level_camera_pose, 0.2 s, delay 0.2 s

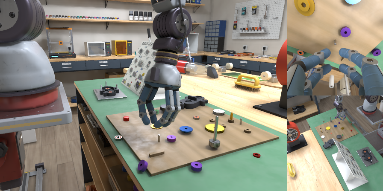R 33 212 512, -16 97 -21, 81 1 -59, 16, tips 19 -16 147, 18 16 147, -18 16 147, -18 -16 147. Base. Camera 289, 0 27 96, 100 0 0
R508553378484597479581501441016t500500500i500500500m500500500r500500500 B500500500

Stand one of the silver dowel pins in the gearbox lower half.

R508561378484597479581500441016
